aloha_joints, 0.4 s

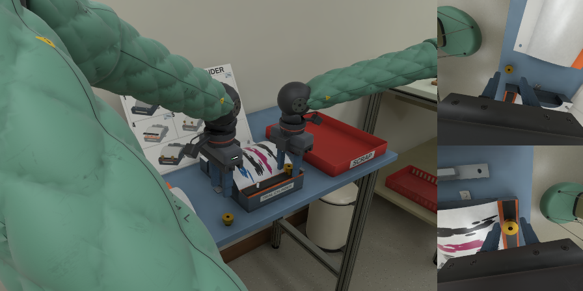R joints 127 53 -126 119 -74 75 143, 664 -268 77, -1 0 -100, -100 -8 1, 41. L joints 136 16 -130 111 -51 59 152, 661 -28 128, -1 0 -100, 100 -8 -1, 41. Torso joints 526. Base. Camera 150 355 597, 70 -52 -49, -60 -80 -2
[2.377, 0.286, -2.269, 1.935, -0.886, 1.026, 2.657, 0.38, 2.214, 0.924, -2.203, 2.084, -1.287, 1.311, 2.498, 0.38, 0.526, 0.000, 0.000, 0.000]

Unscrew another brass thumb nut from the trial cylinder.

[2.377, 0.286, -2.269, 1.935, -0.886, 1.026, 2.657, 0.38, 2.229, 0.919, -2.223, 2.081, -1.276, 1.300, 2.734, 0.15, 0.526, 0.000, 0.000, 0.000]
